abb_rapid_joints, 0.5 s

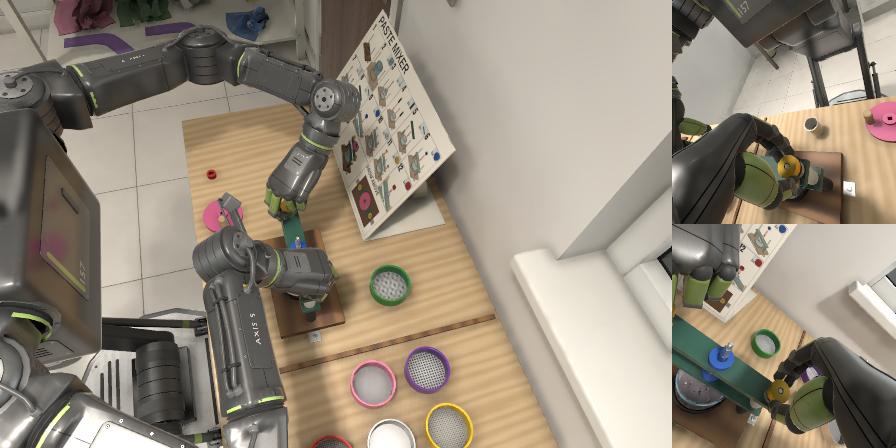R joints 82 39 -82 131 48 -94 85, 422 -94 165, 3 1 -100, 100 4 3, 22, tips 15 28 124, 24 65 126, 6 65 126, -10 43 55, -22 41 51. L joints 80 27 -75 80 119 -99 -88, 425 77 165, -3 -3 -100, 83 56 -4, 22, tips 15 -29 124, 24 -66 125, 6 -66 126, -10 -43 56, -22 -42 51. Torso joints 382. Base. Camera 366 -435 916, 15 51 -85, 97 -26 2
T_ROB_R: MoveAbsJ [82.0,39.4,-82.0,131.1,48.3,-93.8,85.4], vmax, fine, tool0;
T_ROB_R: g_MoveTo 22.2;
T_ROB_R: Set_thumb [15.0,28.3,123.9];
T_ROB_R: Set_index [23.6,65.4,126.0];
T_ROB_R: Set_middle [6.3,65.4,126.1];
T_ROB_R: Set_ring [-10.1,43.2,55.5];
T_ROB_R: Set_little [-21.8,41.4,50.7];
T_ROB_L: MoveAbsJ [80.0,26.7,-74.8,80.3,119.2,-99.4,-87.9], vmax, fine, tool0;
T_ROB_L: g_MoveTo 22.1;
T_ROB_L: Set_thumb [15.2,-28.8,123.8];
T_ROB_L: Set_index [24.0,-66.0,125.4];
T_ROB_L: Set_middle [6.3,-65.8,125.5];
T_ROB_L: Set_ring [-9.9,-42.9,55.6];
T_ROB_L: Set_little [-22.1,-42.3,50.7];
Set_torso [381.9];
Set_base [0.0,0.0,0.0];

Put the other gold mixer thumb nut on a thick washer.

T_ROB_R: MoveAbsJ [80.7,47.5,-80.7,130.5,53.6,-75.5,60.4], vmax, fine, tool0;
T_ROB_R: g_MoveTo 40.5;
T_ROB_R: Set_thumb [14.8,19.8,124.0];
T_ROB_R: Set_index [23.7,74.6,125.0];
T_ROB_R: Set_middle [6.3,75.2,125.2];
T_ROB_R: Set_ring [-10.1,41.2,59.5];
T_ROB_R: Set_little [-21.8,40.4,53.7];
T_ROB_L: MoveAbsJ [78.5,34.9,-74.1,90.7,116.5,-84.6,-68.4], vmax, fine, tool0;
T_ROB_L: g_MoveTo 38.8;
T_ROB_L: Set_thumb [15.4,-20.1,123.9];
T_ROB_L: Set_index [23.9,-73.9,125.5];
T_ROB_L: Set_middle [6.2,-74.4,125.6];
T_ROB_L: Set_ring [-9.9,-41.9,58.6];
T_ROB_L: Set_little [-22.2,-41.3,53.7];
Set_torso [383.7];
Set_base [-0.1,0.0,0.0];
